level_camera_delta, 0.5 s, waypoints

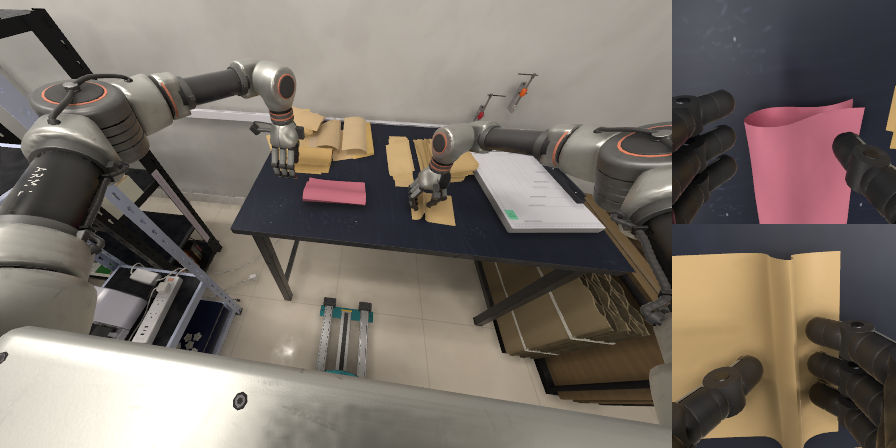R 295 553 524, 0 100 0, -99 -1 16, 26, tips 0 -22 143, 23 22 145, 0 22 146, -23 22 145. L -138 439 574, 0 100 0, 20 0 98, 60, tips 0 40 145, 23 -38 147, 0 -38 147, -23 -37 146. Camera 1320, 0 79 62, 100 0 0

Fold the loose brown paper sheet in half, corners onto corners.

R502500499499500500496t500501500i500498501m500497500r500497500 L501501501500500500499t500500500i500500500r500500500
